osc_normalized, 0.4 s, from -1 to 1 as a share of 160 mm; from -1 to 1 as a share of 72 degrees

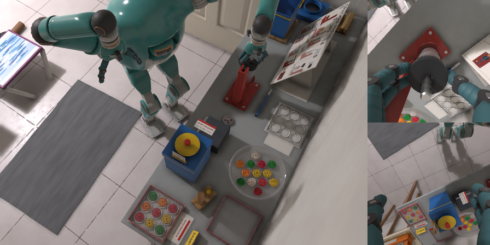R 336 -283 448, 0 0 -100, 0 100 0, 126, tips 0 -75 146, 12 74 147, -12 74 147. L 473 246 209, 0 -3 -100, 34 94 -3, 51, tips 0 34 145, 12 -34 146, -12 -34 146. Base. Camera 1049 -473 1440, -37 23 -90, 57 82 -2

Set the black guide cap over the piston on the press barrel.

[0.000, 0.000, 0.000, 0.000, 0.000, 0.000, -1.00, 0.000, 0.000, 0.000, 0.000, 0.000, 0.000, 0.000, 0.000, 0.000, 0.000, 0.001, -0.054, 0.000, 0.000, 0.000, 0.43, 0.000, 0.000, 0.000, 0.000, 0.000, 0.000, 0.000, 0.000, 0.000, 0.000, 0.000, 0.000]
